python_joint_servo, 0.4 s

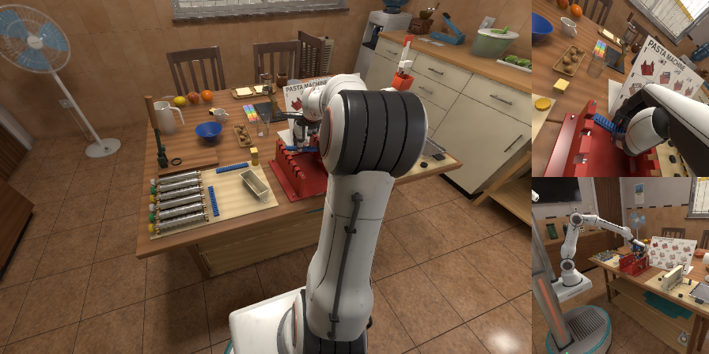R joints 22 17 100 -8 32 -10, 673 -225 109, -3 -1 -100, 94 -35 -3, 15, tips 22 48 177, 34 84 178, 9 84 178, -14 61 79, -31 60 72. Torso joints 367. Base. Head -18 46. Camera 18 131 675, 66 -21 -72, -30 -95 0
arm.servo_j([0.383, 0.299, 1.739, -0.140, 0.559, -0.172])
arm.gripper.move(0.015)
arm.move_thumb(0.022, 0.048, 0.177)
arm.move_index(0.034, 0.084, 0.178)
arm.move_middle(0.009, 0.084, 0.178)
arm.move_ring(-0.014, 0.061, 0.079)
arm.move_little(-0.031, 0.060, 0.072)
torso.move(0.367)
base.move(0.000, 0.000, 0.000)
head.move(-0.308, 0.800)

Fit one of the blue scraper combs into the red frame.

arm.servo_j([0.444, 0.334, 1.713, 0.217, 0.618, -0.777])
arm.gripper.move(0.000)
arm.move_thumb(0.025, 0.065, 0.172)
arm.move_index(0.033, 0.076, 0.175)
arm.move_middle(0.008, 0.076, 0.174)
arm.move_ring(-0.014, 0.062, 0.079)
head.move(-0.306, 0.801)
